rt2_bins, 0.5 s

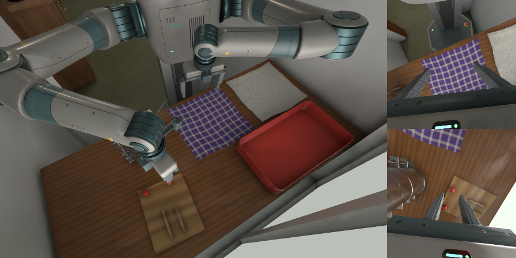R 602 -220 912, 0 -1 -100, 92 40 -1, 45. L 319 -6 931, -23 0 -97, 0 100 0, 128. Base. Camera 837 -172 1527, -50 12 -86, 29 96 -3

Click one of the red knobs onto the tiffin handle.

0 129 129 121 128 128 128 166 128 128 128 128 128 128 0 128 128 128
